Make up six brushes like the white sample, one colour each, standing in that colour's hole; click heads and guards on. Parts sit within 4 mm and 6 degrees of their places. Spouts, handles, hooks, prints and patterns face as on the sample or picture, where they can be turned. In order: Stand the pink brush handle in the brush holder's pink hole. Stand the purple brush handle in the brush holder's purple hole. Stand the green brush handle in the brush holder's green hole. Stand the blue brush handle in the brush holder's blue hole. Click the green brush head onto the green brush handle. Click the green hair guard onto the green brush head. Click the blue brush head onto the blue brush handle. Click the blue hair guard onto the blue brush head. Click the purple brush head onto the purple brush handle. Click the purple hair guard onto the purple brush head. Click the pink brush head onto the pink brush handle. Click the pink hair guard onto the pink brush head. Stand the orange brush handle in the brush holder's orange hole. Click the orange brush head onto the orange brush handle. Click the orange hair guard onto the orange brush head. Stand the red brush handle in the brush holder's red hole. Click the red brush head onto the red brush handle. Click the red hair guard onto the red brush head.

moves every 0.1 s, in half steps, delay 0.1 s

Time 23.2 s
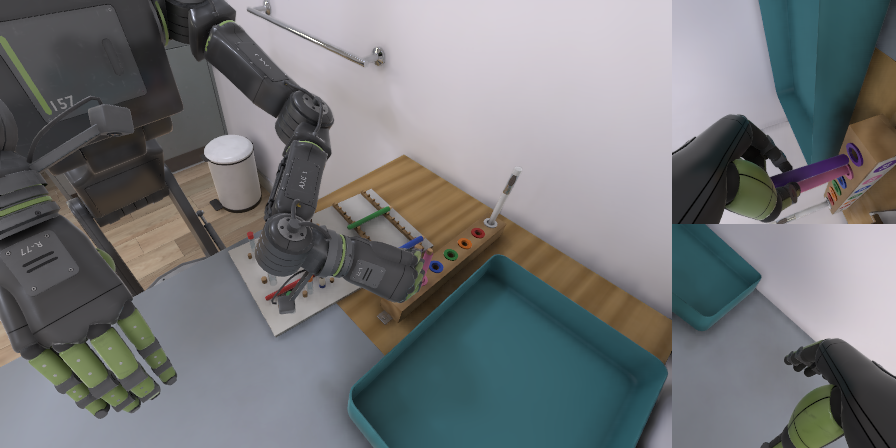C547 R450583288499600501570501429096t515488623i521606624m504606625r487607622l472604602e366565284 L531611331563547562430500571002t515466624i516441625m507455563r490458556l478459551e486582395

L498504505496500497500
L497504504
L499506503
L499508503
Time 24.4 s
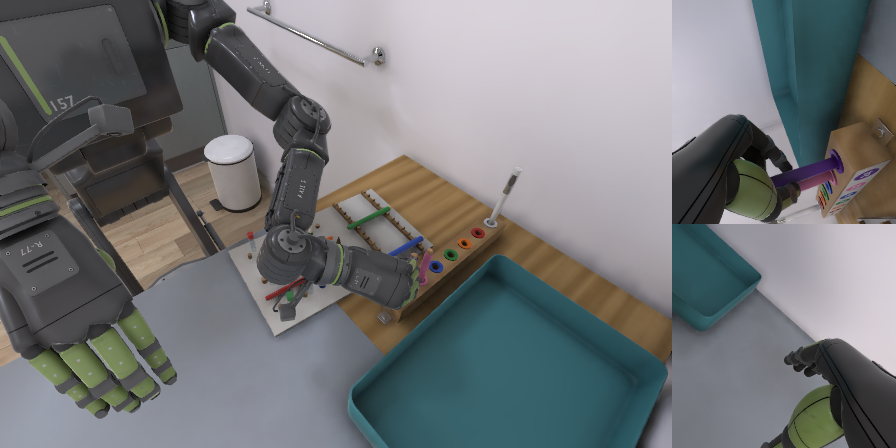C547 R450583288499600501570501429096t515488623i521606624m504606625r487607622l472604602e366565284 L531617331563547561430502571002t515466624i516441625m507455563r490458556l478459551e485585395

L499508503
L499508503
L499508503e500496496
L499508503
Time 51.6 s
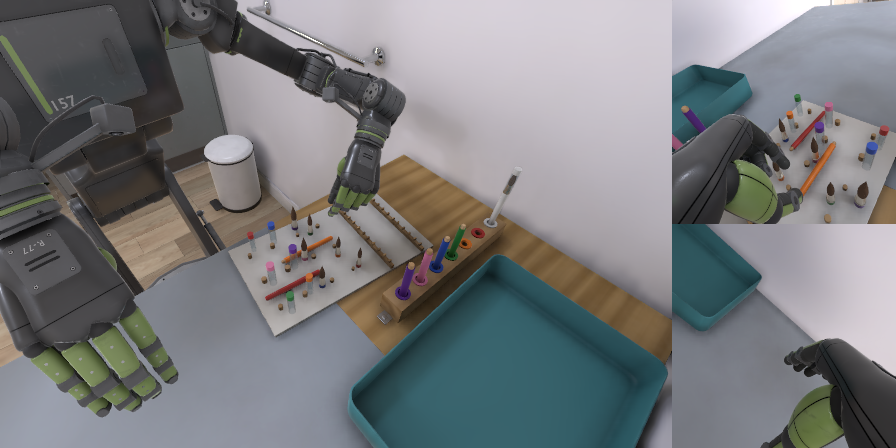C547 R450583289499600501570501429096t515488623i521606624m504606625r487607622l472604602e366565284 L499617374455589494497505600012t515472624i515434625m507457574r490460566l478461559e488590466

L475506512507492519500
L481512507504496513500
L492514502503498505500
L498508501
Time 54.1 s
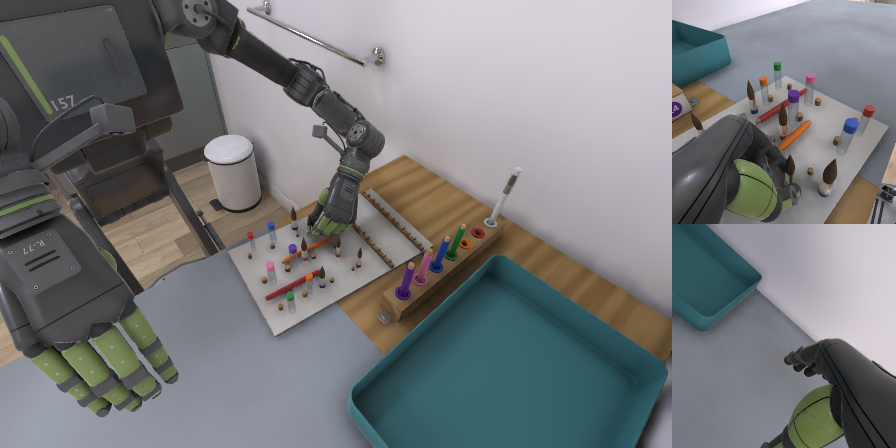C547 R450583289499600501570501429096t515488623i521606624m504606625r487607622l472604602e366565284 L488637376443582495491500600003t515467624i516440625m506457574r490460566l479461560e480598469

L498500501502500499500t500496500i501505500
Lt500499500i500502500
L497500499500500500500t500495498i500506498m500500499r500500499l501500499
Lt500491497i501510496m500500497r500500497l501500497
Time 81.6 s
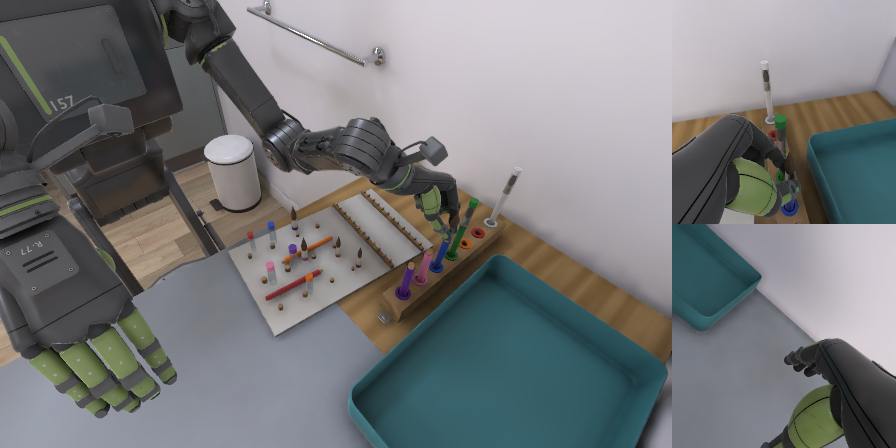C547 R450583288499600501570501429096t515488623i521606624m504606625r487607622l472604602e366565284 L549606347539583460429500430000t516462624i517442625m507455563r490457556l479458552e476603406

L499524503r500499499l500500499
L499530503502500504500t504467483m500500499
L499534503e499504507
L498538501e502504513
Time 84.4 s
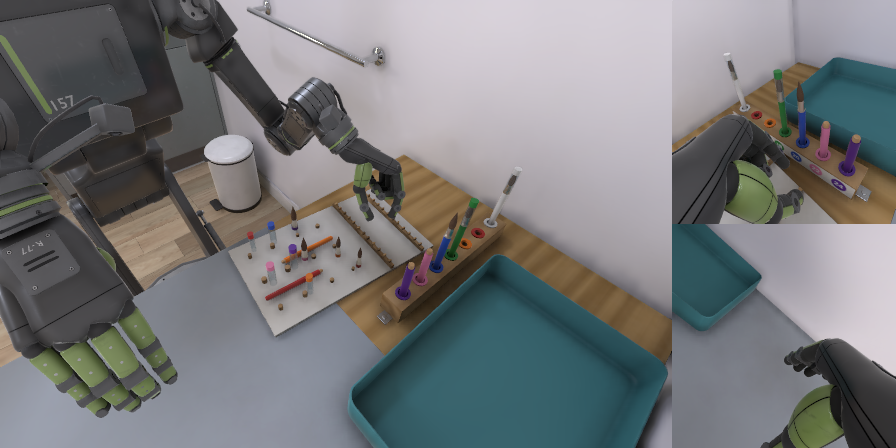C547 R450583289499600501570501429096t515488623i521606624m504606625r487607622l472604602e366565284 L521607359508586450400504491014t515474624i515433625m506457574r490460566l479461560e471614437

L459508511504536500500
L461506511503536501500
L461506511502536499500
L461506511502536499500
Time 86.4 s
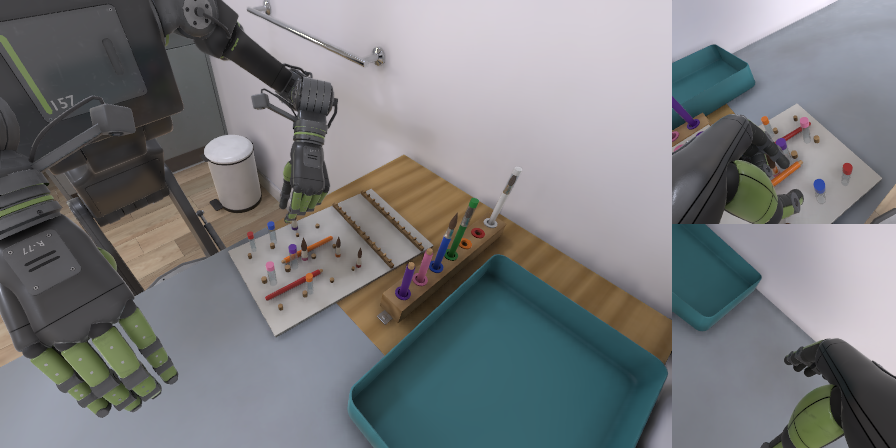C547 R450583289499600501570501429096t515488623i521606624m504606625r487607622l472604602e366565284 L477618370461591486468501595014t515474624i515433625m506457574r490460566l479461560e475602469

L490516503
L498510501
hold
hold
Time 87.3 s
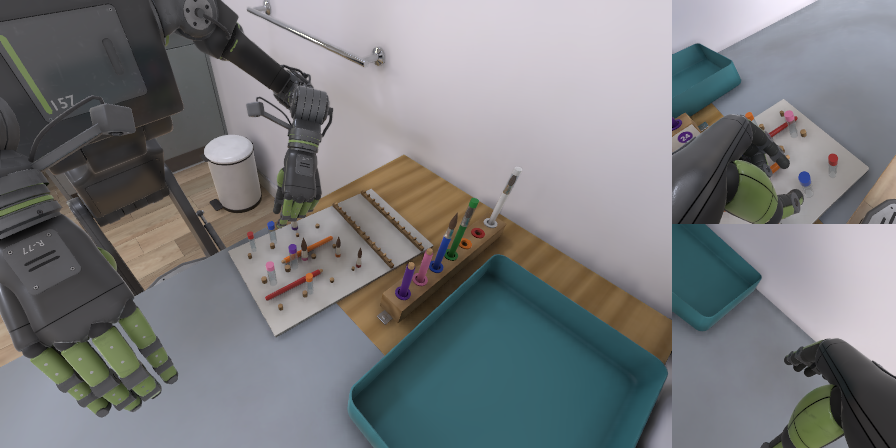C547 R450583289499600501570501429096t515488623i521606624m504606625r487607622l472604602e366565284 L472622370461591489474500596014t515474624i515433625m506457574r490460566l479461560e473603470

L482526495
L490522498498500501500t500496500i501505500
L496516500
L498510501t500496500i500505500
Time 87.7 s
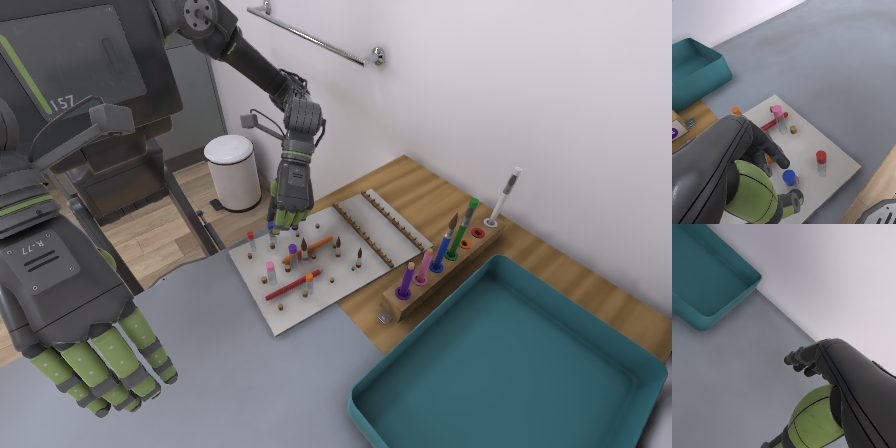C547 R450583289499600501570501429096t515488623i521606624m504606625r487607622l472604602e366565284 L469628369460591489474500597013t515473624i515434625m506457574r490460566l479461560e470605470

Lt500496500i500505500
Li500504500
L498498501t500496500i501505500
Lt500501500i500502500
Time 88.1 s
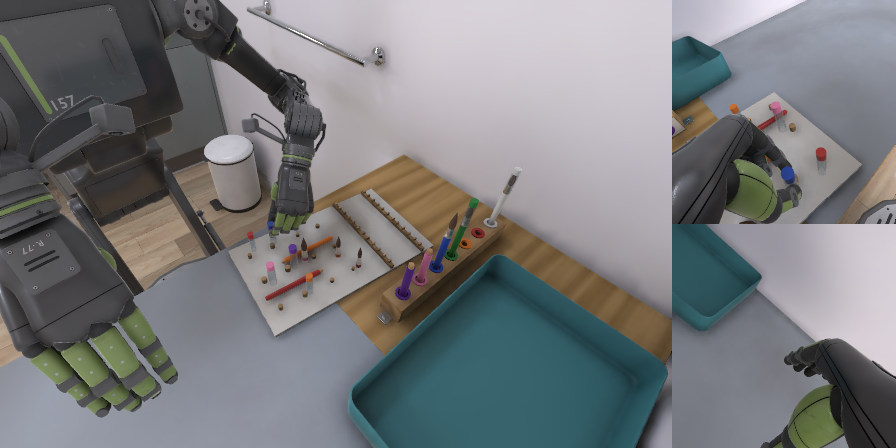C547 R450583289499600501570501429096t515488623i521606624m504606625r487607622l472604602e366565284 L469629369459591489474500597005t515468624i516440626m506457574r490460566l479461560e469606470

L498496501t500496499i501504499m500500499l500500499
L498488501t500492498i501508497m500500497r500500497l500500498
L500476500t501488496i502510496l501500497
L506458499m500500497r500500497
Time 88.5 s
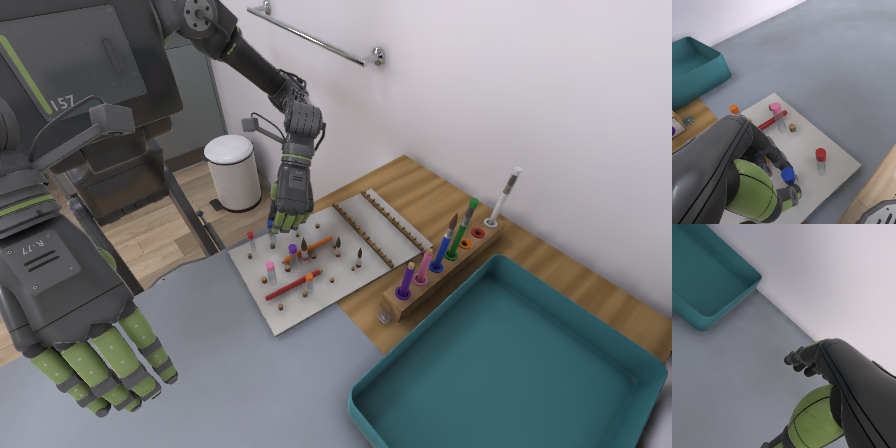C547 R450583289499600501570501429096t515488623i521606624m504606625r487607622l472604602e366565284 L469628369460591489474500597003t515467624i516442625m506457573r490460565l479461559e470606470

L516444496t502488497i502510497m500500497r500500497l501500497
L540438491500498500500t502489497m500500497
L566438485500496500500t502490497i501511496m500500497r500500497l500500498
L580442481500496500500m500500497r499500497l500500498e545480455
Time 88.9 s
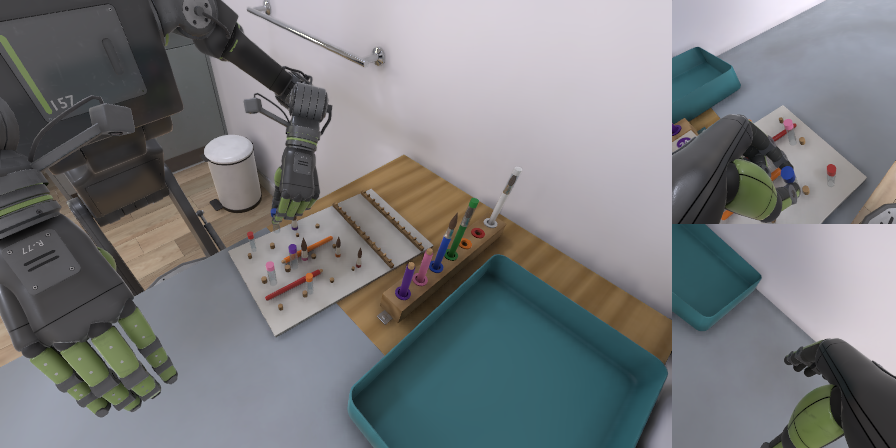C547 R450583289499600501570501429096t515488623i521606624m504606625r487607622l472604602e366565284 L474618368460591489473500596002t515466624i517442626m506457569r491460561l480461555e476602467

L584448481500494500500
L586452480500494500500t502489497m500500497r500499497l500499498
L586456480500494500500
L586456480500494500500
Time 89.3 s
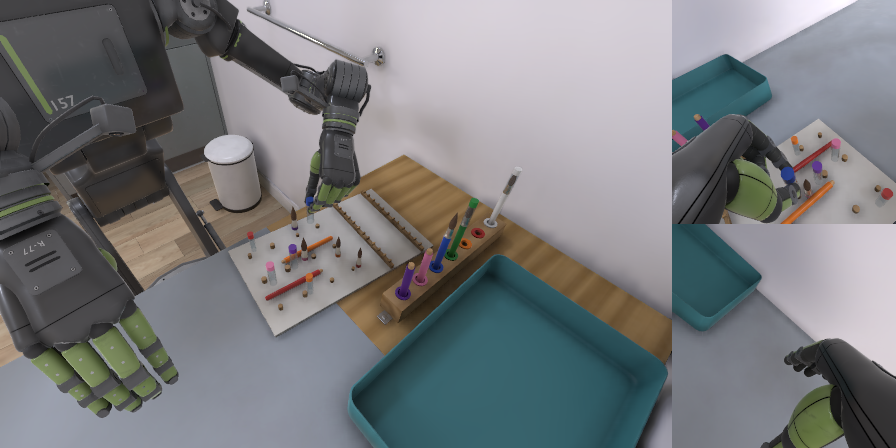C547 R450583289499600501570501429096t515488623i521606624m504606625r487607622l472604602e366565284 L490608364460591488470499595002t515467624i516443625m507456567r490460559l479461553e486597457

L588456479501494497500i501510497m500499498r499499499l500499499
L588458479501494497500
L586458480
L587456482500494500500i502511496r500498499l500499499
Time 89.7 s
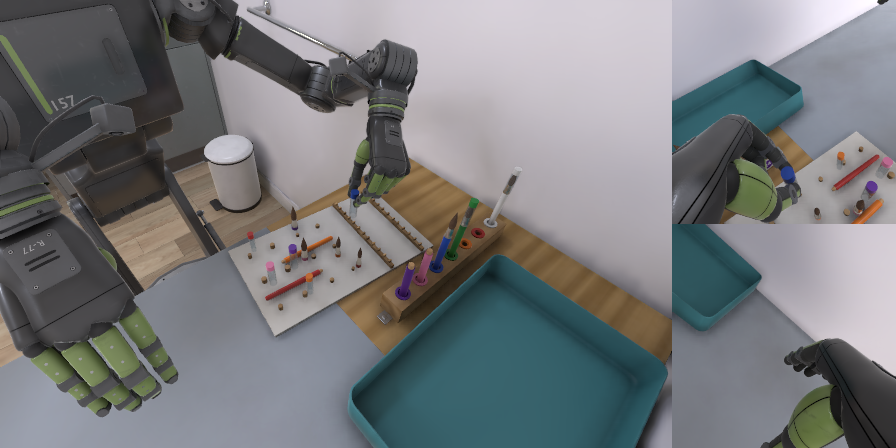C547 R450583289499600501570501429096t515488623i521606624m504606625r487607622l472604602e366565284 L512598359461591487466499594002t515466624i516442625m507455564r490459557l479459552e494590447

L589456481499494498500
L586458480499494498500
L586458480499494498500
L586460480499494498500
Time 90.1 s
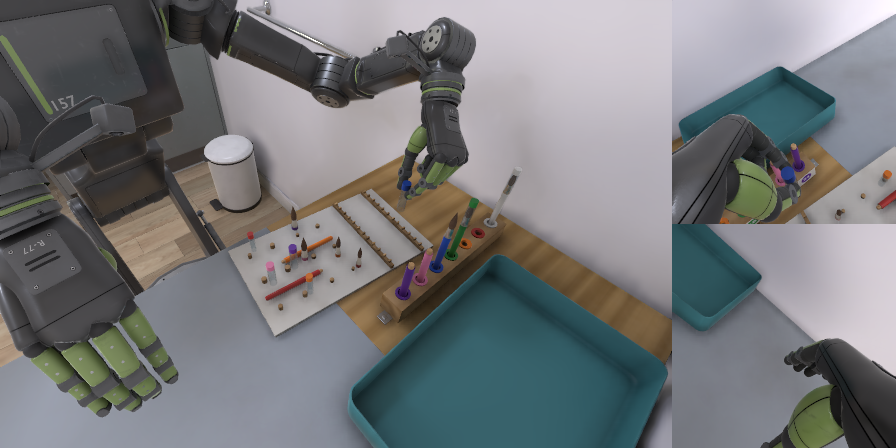C547 R450583289499600501570501429096t515488623i521606624m504606625r487607622l472604602e366565284 L532588354461591485462499593002t515466624i516442625m507455563r490457556l478458551e500580434

L581462480499494498500
L570472483
L556482486501496497500
L530498492
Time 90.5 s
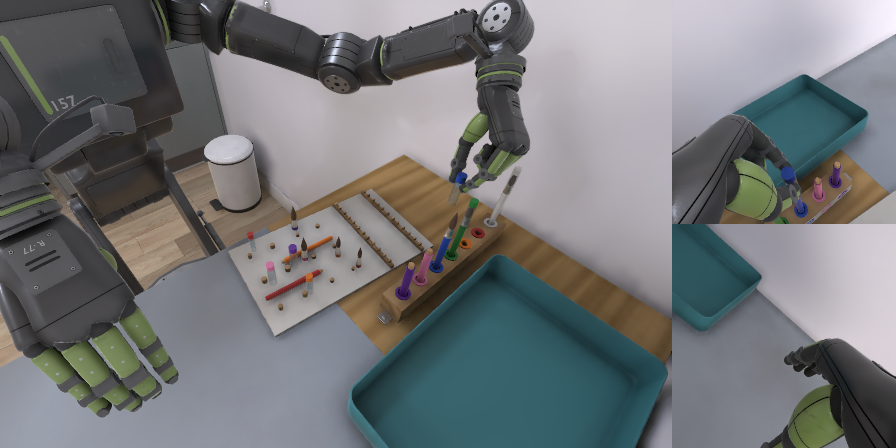C547 R450583289499600501570501429096t515488623i521606624m504606625r487607622l472604602e366565284 L551581349461591484460499591002t515466624i516442625m507455563r490457556l478458551e504564421

L506510499
L499510503
hold
L496498500
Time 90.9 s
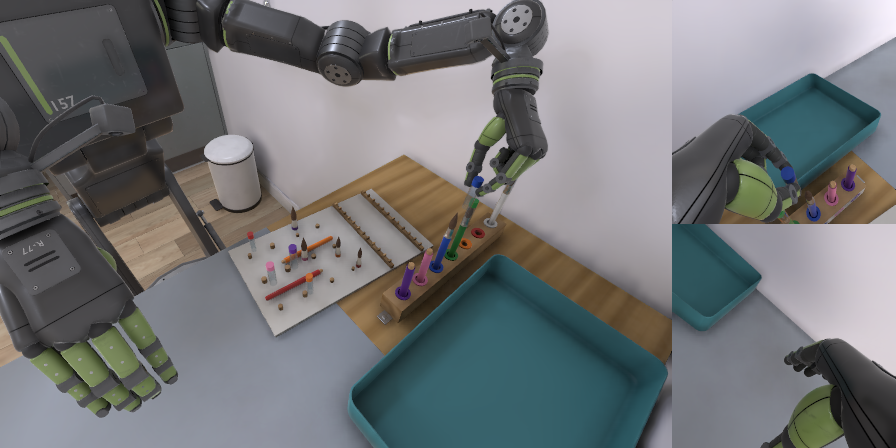C547 R450583289499600501570501429096t515488623i521606624m504606625r487607622l472604602e366565284 L555582348462591484459499591002t515466624i516442625m507455563r490457556l478458551e504560417

hold
hold
hold
hold
hold
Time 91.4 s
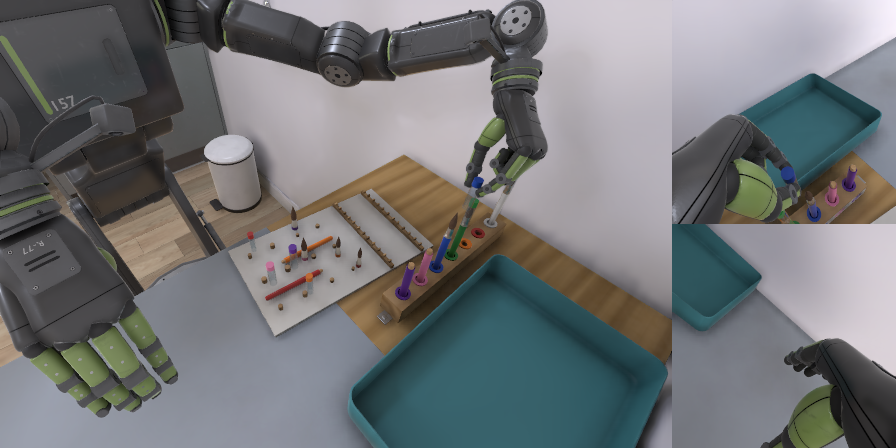C547 R450583289499600501570501429096t515488623i521606624m504606625r487607622l472604602e366565284 L555582348462591484458499591002t515466624i516442625m507455563r490457556l478458551e504560418

L495498503
hold
hold
hold
L488500499t503483494i503517494l500500501
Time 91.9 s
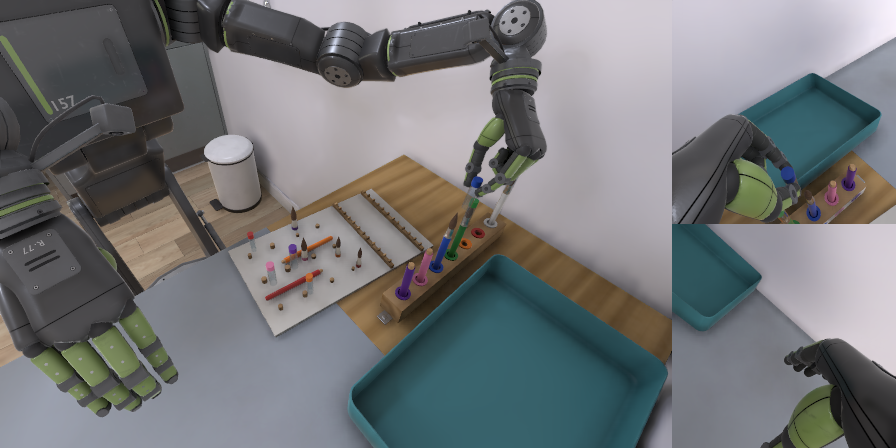C547 R450583289499600501570501429096t515488623i521606624m504606625r487607622l472604602e366565284 L555582349462591484458499591002t515466624i516442625m507455563r490457556l478458551e504561418

L482502495t504476491i504523490
L480504496t504476490i504523489
L480504496t504475490i504524489l501500500
L486508498
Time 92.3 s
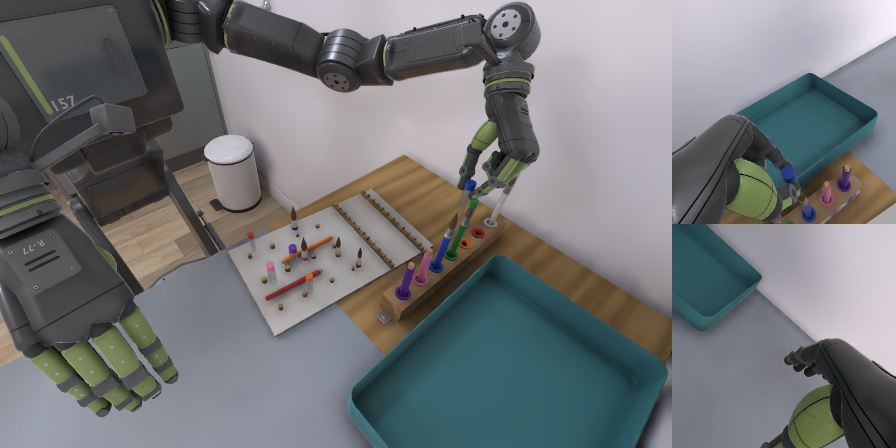C547 R450583289499600501570501429096t515488623i521606624m504606625r487607622l472604602e366565284 L552583348462591484458499591001t516466624i516443625m507455563r490457556l478458551e504564419

L493512499
L497522499
L497530499
L496534497
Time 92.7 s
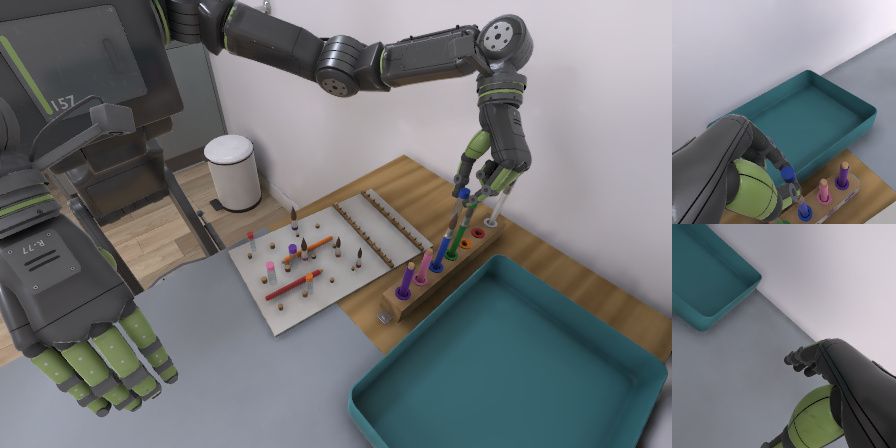C547 R450583289499600501570501429096t515488623i521606624m504606625r487607622l472604602e366565284 L551588347462591484458499591001t516466624i516443625m507455563r490457556l478458551e503567420

L496534497
L496532497
L496528500
L496518502
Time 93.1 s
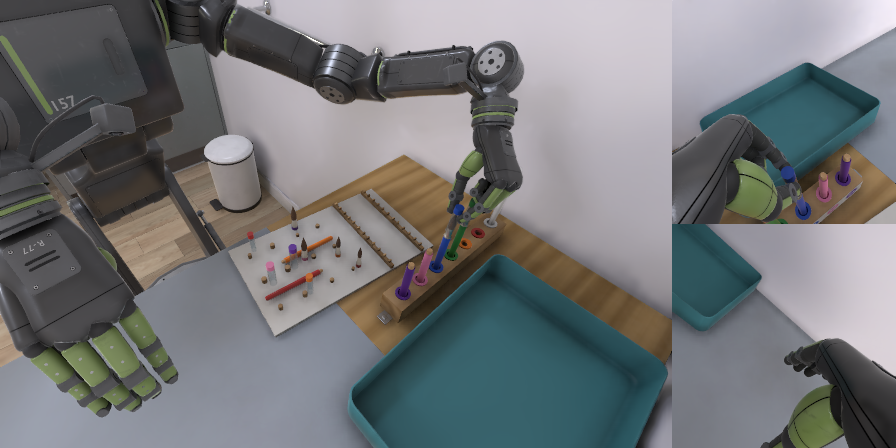C547 R450583289499600501570501429096t515488623i521606624m504606625r487607622l472604602e366565284 L551596347462591484458499591001t516466624i516443625m507455563r490457556l478458551e502570420

L496512502
L496510502
L496514502501500502500
L498518501
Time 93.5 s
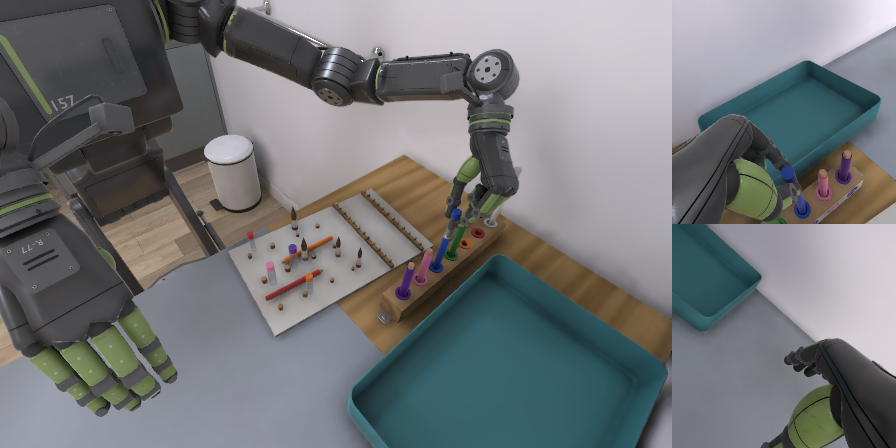C547 R450583289499600501570501429096t515488623i521606624m504606625r487607622l472604602e366565284 L551598347462591483458500591001t516466624i516443625m507455563r490457556l478458551e502572421

L498520501
L496520502
hold
hold
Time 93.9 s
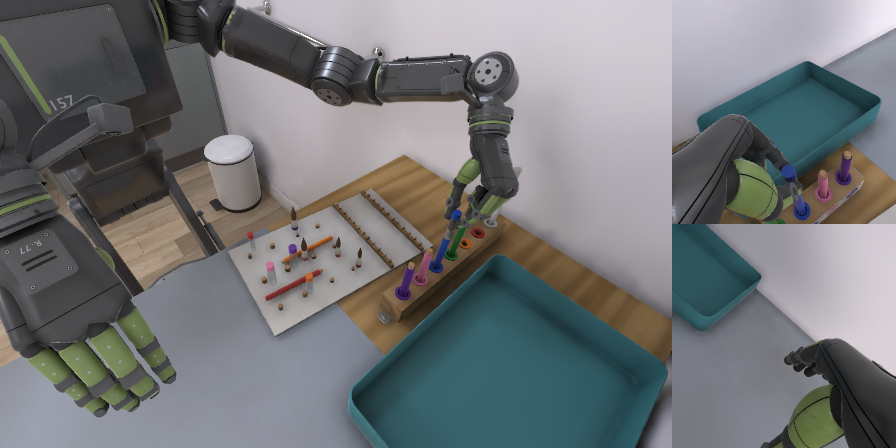C547 R449583289499600501570501429096t515488623i521606624m504606625r487607622l472604602e366565284 L551598346462591482458500591001t518465624i516443625m507455563r490457556l478458551e502572420

L497514504t500487496i502513496
L497508504t499500500i500501500
L495504503t500502500i500498500
L495498503t500504500i500496500
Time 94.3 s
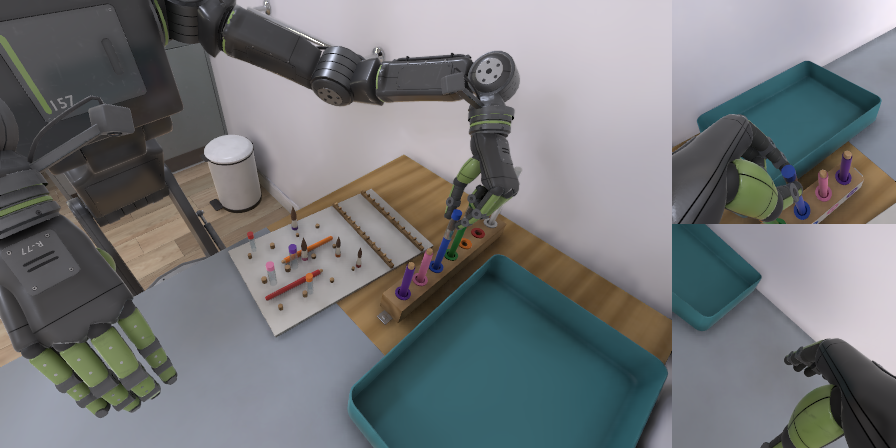C547 R450583289499600501570501429096t515488623i521606624m504606625r487607622l472604602e366565284 L551598346462591483458500591003t518467624i516442626m507455563r490457556l478458551e502572420

L496496502t499507500i499491500m500500502r500501502l500501501
L496492502t498507500i499491500m500501505r500500504l500502504
L496482502t498504500i499495500m500501504r500501504l500501503
L499472503t499500500m500501507r500502506l501501505
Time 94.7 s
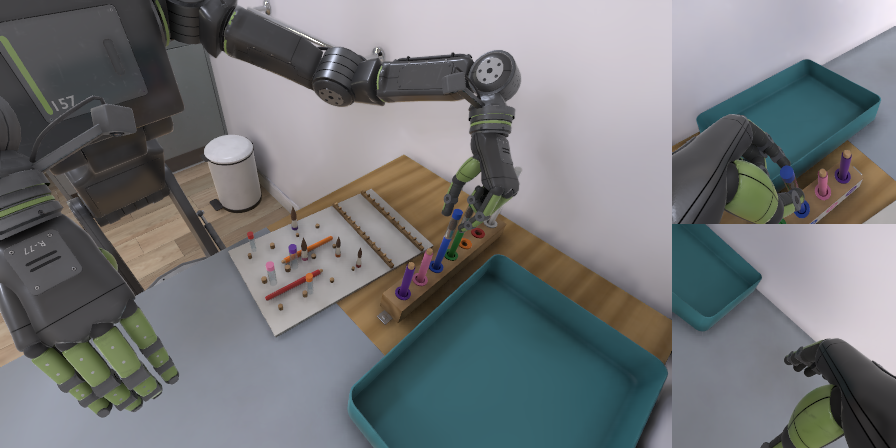C547 R450583289499600501570501429096t515488623i521606624m504606625r487607622l472604602e366565284 L551598347461591484458499591014t516474624i515433626m507456566r490458559l478460554e502572420

L503454505t499499500r500502505l501501504
L498442510500504500500m500500505r500501504l501501504
L472454520500516500500r500500502l500500502
L441480534500526500500m499500502r500500502
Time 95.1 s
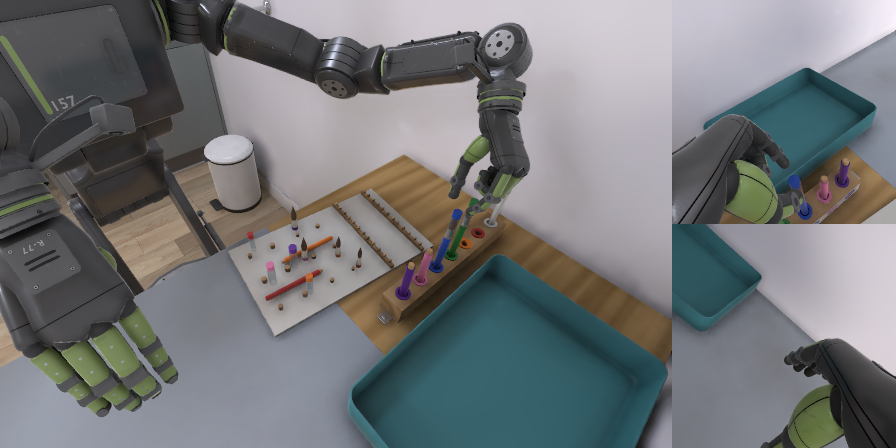C547 R450583289499600501570501429096t515488623i521606624m504606625r487607622l472604602e366565284 L551588348461591484461499592014t515473624i515432626m507457573r490460565l479461559e503567420

L424506540500528500500l500500501
L415520540499528503500
L411532537499526503500
L413538536501524502500e481550552
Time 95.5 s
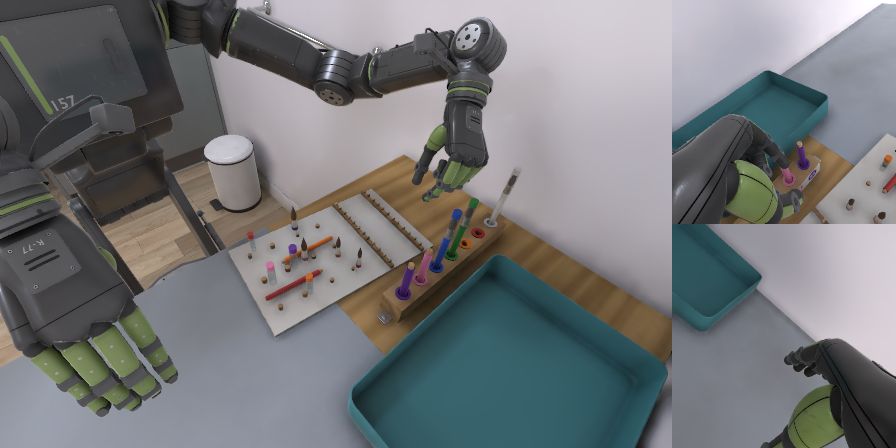C547 R450583289499600501570501429096t515488623i521606624m504606625r487607622l472604602e366565284 L537589356459591492478499598013t515473624i515432626m506457574r490460566l479461560e502576429

L414540534501524502500e480544550
L414540534500524504500
L412540534500524504500
L412540534499524503500
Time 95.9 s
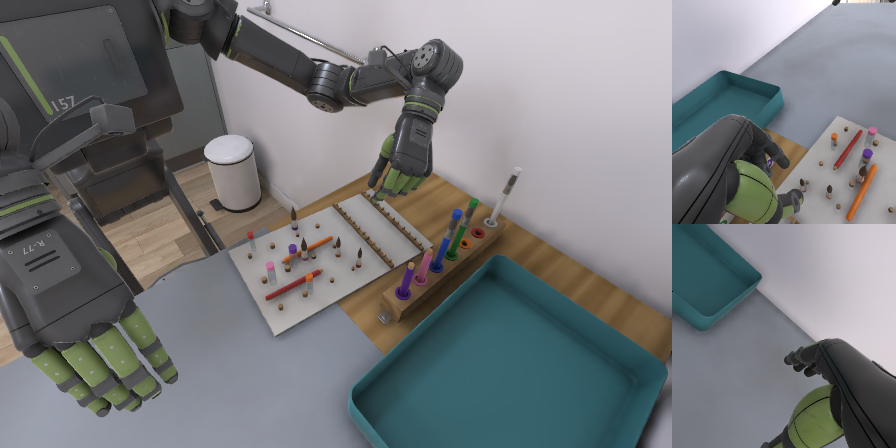C547 R450583289499600501570501429096t515488623i521606624m504606625r487607622l472604602e366565284 L516599365457590500498499600013t515473624i515432626m506457574r490460566l479461560e497587440

L415540535499524503500
L414542534501524502500
L416540533501522502500
L422538532501520502500
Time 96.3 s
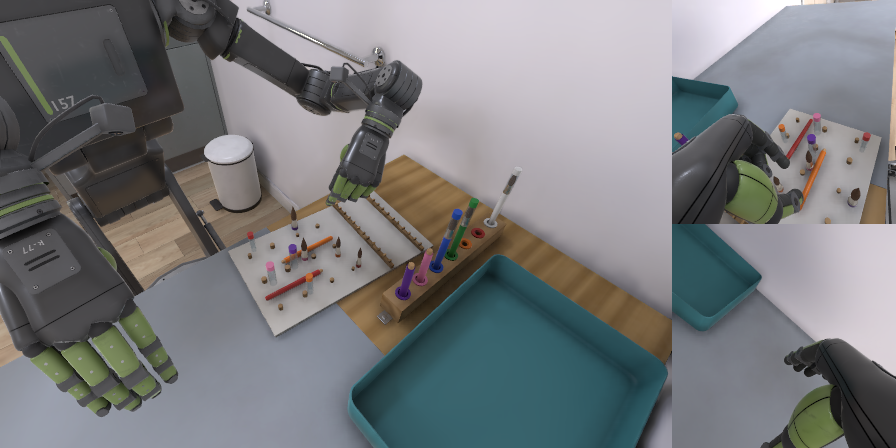C547 R450583289499600501570501429096t515488623i521606624m504606625r487607622l472604602e366565284 L497608373457590508516499599013t515473624i515432626m506457574r490460566l479461560e490594450

L433536527501516502500
L450532520498510501500
L472526512
L491518504
